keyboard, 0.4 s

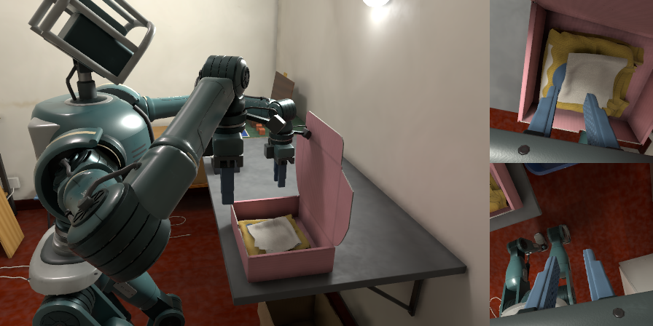R -32 316 592, -1 100 0, 11 0 -99, 30. L 102 481 977, 0 100 0, 20 0 -98, 30. Base. Camera 666, 0 40 92, 100 0 0

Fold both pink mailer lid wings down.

R> d16 f3 w3 i1 e4 j2 L> a2 r7 w9 e5
